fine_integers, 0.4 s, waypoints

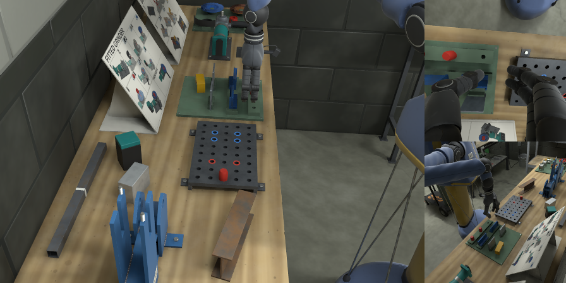R 466 -526 102, 1 2 -100, 33 94 2, 46, tips 0 -35 177, 15 34 178, -15 34 178. Camera 957 667 868, -24 -76 -61, -96 28 3
46555,-52552,10171,5241,30947,309,4611,0,-3493,17696,1517,3376,17816,-1517,3361,17807

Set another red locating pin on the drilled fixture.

40066,-63882,8645,5250,30964,25,4618,0,-3482,17697,1517,3428,17811,-1517,3408,17801
